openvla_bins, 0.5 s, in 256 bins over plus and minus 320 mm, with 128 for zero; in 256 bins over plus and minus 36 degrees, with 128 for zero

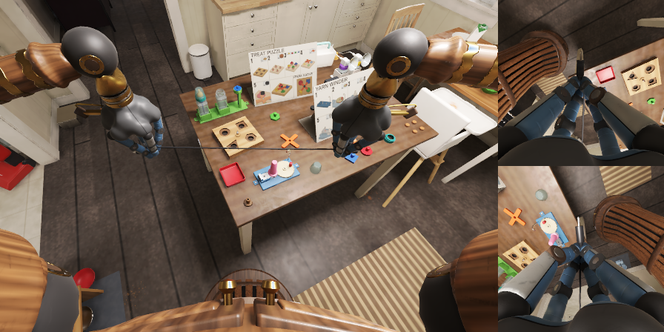R 269 -47 623, 0 54 84, -71 60 -38, 0, tips 0 -8 181, 8 0 183, -1 9 183, -10 0 184. L -282 -48 622, 0 54 84, -71 -59 38, 0, tips 0 8 183, 11 -3 184, -2 -7 182, -12 2 182. Base. Head 0 57. Camera 937, 0 -54 -84

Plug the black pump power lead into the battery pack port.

128 128 128 128 128 128 0 128 128 128 128 128 128 128 128 128 128 128 128 128 128 128 128 128 128 0 128 128 128 128 128 128 128 128 128 128 128 128 136 173 93 128 128
